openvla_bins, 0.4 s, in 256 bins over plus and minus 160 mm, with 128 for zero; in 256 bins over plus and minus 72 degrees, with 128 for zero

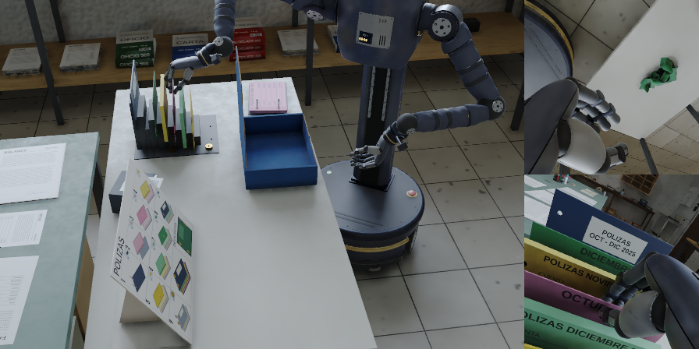R -300 -288 2099, -38 86 35, -92 -31 -25, 0, tips 15 42 124, 21 54 125, 4 54 126, -13 56 122, -27 63 109. L 322 -55 2171, -97 12 21, -23 -78 -59, 24, tips 15 -28 124, 21 -66 125, 4 -66 125, -12 -67 122, -28 -69 109. Base. Camera 2046, -2 -78 -62

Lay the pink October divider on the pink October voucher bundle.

128 102 107 129 128 126 0 128 132 125 128 126 127 128 126 127 128 127 128 128 127 127 128 128 128 128 128 128 64 128 128 128 128 128 128 128 128 128 128 128 128 128 128 128 128 128 128
